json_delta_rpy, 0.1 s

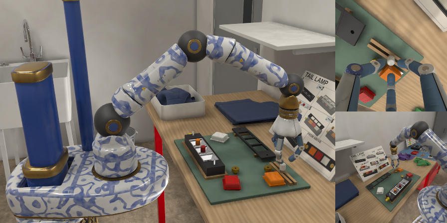R 615 27 80, -1 1 -100, 34 -94 -1, 29, tips 0 -23 147, 20 12 146, -19 11 146. Base. Camera 243 -1056 676, -1 93 -36, 100 0 -3

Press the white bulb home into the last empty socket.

{}
